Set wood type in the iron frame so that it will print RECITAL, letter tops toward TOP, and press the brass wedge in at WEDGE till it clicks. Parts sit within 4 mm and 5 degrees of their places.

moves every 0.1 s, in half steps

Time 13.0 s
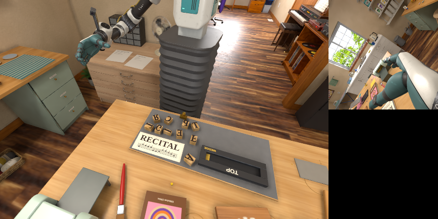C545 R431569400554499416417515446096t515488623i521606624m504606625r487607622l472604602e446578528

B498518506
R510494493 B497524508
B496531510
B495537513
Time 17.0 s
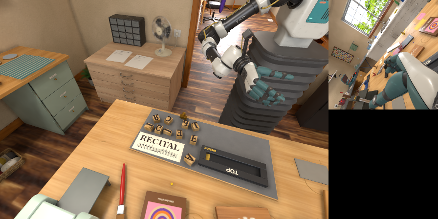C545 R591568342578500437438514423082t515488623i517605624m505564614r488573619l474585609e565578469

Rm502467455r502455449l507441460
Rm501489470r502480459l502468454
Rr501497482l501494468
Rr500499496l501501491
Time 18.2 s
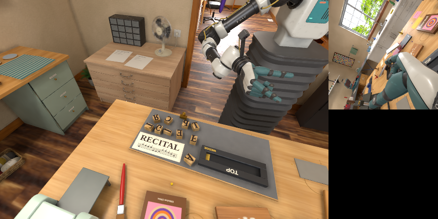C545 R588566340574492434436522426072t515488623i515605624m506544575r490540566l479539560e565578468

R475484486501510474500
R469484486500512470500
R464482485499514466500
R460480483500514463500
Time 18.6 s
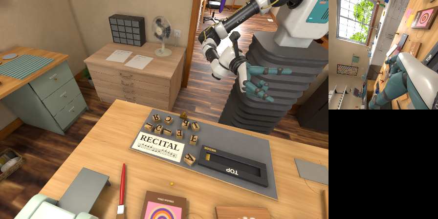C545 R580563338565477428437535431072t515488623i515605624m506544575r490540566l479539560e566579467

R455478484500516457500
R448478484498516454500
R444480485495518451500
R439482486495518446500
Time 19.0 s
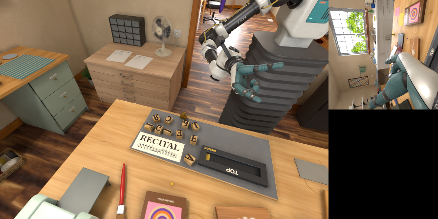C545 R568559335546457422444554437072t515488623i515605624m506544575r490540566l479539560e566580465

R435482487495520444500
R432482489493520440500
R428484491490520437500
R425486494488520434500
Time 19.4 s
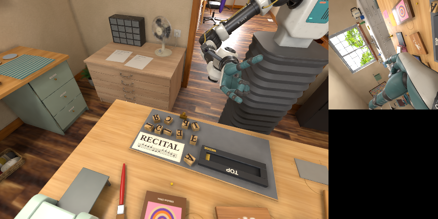C545 R554556333519442421459569440072t515488623i515605624m506544575r490540566l479539560e566580462

R420490497485520431500
R420494500483522430500e501502482
R420498503480522430500e500500480
R419502506477522427500
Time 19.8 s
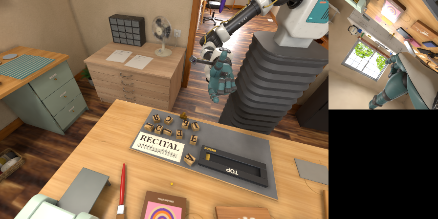C545 R534555334472434430489575434072t515488623i515605624m506544575r490540566l479539560e566581459

R419508509473522425500
R420512513471524424500
R424516515468524424500
R426520518465524424500
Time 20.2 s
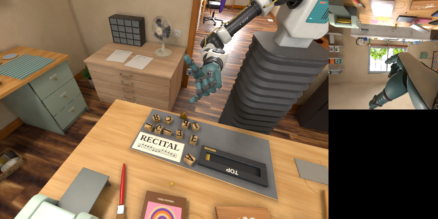C545 R517558337435445447511561422072t515488623i515605624m506544575r490540566l479539560e567581454

R430524520461524424500
R434528522456526425500
R441530522456526428500
R446532521454526429500
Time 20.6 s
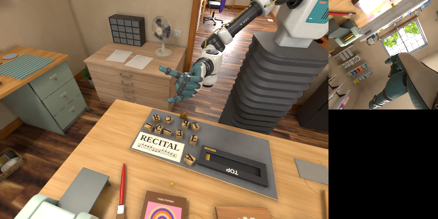C545 R502566342407476473520528406072t515488623i515605624m506544575r490540566l479539560e567582450

R451534522453528431500
R456536521448530431500
R461538522448530434500
R466538521447532437500
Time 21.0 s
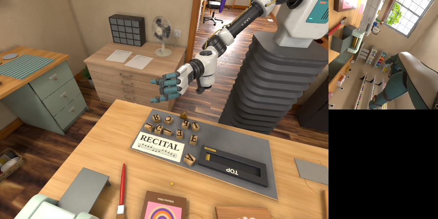C545 R491577347403522495501483401072t515488623i515605624m506544575r490540566l479539560e568581446

R470536520447532440500
R475534516447534443500
R476534515446534445500
R481532514446536448500
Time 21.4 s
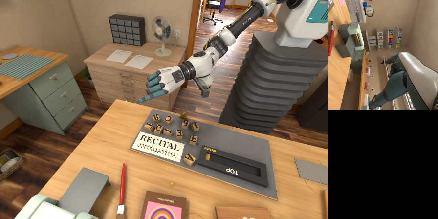C545 R487585350416554501471457414072t515488623i515605624m506544575r490540566l479539560e568581442

R485530514447536453500
R488528511448538454500
R490526510450538457500
R491524512450538460500
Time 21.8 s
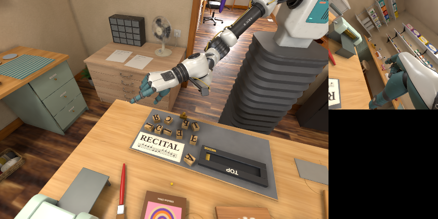C545 R484593353440580495433446448072t515488623i515605624m506544575r490540566l479539560e569580438

R493522510452538463500
R493520510456538465500
R494520509459536469500
R497518510461536472500
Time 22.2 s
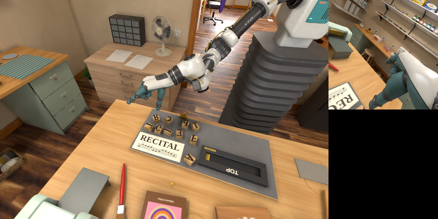C545 R483598354457588482413454484072t515488623i515605624m506544575r490540566l479539560e569579434

R499516508464536475500
R499514508466534475500
R499512508469532478500
R499512508471530482500
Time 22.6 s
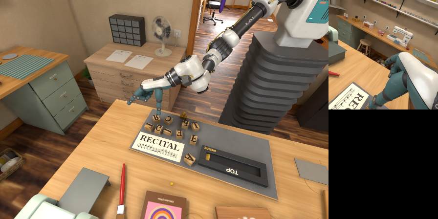C545 R482602355466589470406469514072t515488623i515605624m506544575r490540566l479539560e569579432

R500510507474530482500
R500508507478526484500
R502506509480524487500
R503506508483522490500
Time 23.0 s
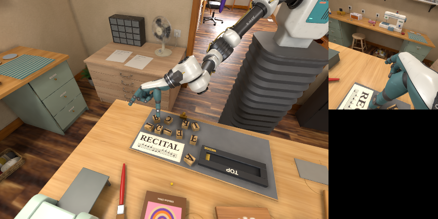C545 R482605356469587462408483535072t515488623i515605624m506544575r490540566l479539560e570578429

R502504506486518491500
R504504505488516491500
R504502505490512493500
R504500505492510496500
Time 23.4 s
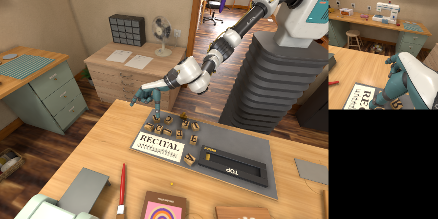C545 R482606356470586458411490545072t515488623i515605624m506544575r490540566l479539560e570578428

R502498503495506496500
hold
hold
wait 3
R505492504
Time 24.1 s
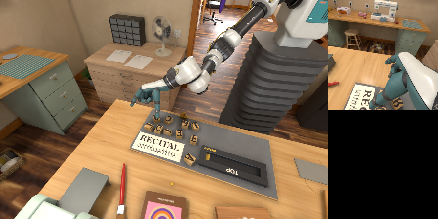C545 R482606356470585457412493547072t515488623i515605624m506544575r490540566l479539560e570578428

hold
hold
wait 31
R506494505500502497500t500504501i500492501
R512498509502502493500t500512502i500483502
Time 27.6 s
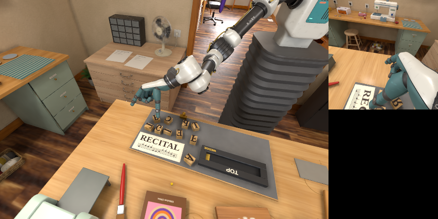C545 R483606357470586458412493548070t515488623i515604624m506544575r490540566l479539560e570578429

R511512512503500490500t500511501i500484501
R510528510502498489500t500513500i500487500
R508544507500498490500t500510500i500488500
R505554504t500511500i500494500
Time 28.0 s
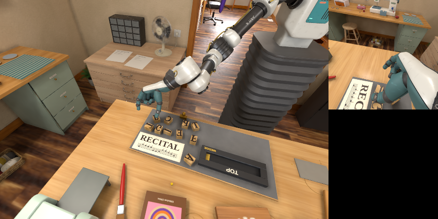C545 R485611358477588459412499547045t515504624i515584625m506544575r490540566l479539560e570578429

R505556504t500511500i500495500
R504550502t500515499i501486498m500500498r500500499l500500499
R504536502500500500500t500502500i500498500m500500499r500500499l501500500
R504524502t500505500i500494500
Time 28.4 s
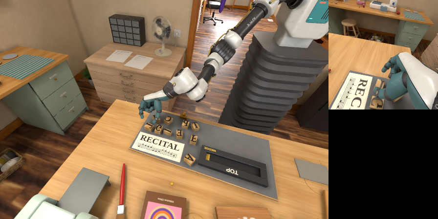C545 R485622358478588459412500547026t515517624i516573624m506544574r490540566l479539559e572580428

R504510502t500497500i499506501r500500501l500500501
Rt500499500
hold
hold
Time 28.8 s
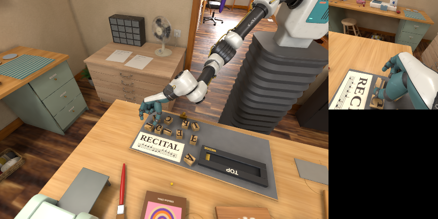C545 R485624359478588458412500547031t515515624i515579625m506544574r490540567l478539560e573580427

hold
R501504502t500506500i500495500r500500499l500500499
R501514502502502499500t501521496i502480496m500500498r500500497l501500498
R503520500502504499500t500510499i501491499m501500500r500500499l501500499
R503518500t500497500i500503500m500500501
